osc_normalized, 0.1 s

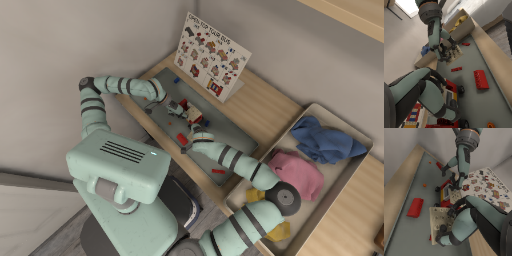R 418 75 115, 0 0 -100, 55 84 0, 17, tips 14 19 91, 15 58 92, 5 38 53. L 424 202 117, 0 0 -100, -48 88 0, 24, tips 13 -14 91, 13 -65 92, 5 -36 62. Base. Camera 227 -146 897, 24 31 -92, 72 -69 -4

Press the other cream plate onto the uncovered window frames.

[0.056, 0.114, 0.045, 0.012, -0.003, -0.032, 0.96, 0.000, 0.000, 0.000, 0.000, 0.000, 0.000, 0.000, 0.000, 0.000, -0.123, 0.052, -0.042, -0.011, -0.008, -0.103, 0.42, 0.000, 0.000, 0.000, 0.000, 0.000, 0.000, 0.000, 0.000, 0.000, 0.000, 0.000, 0.000]
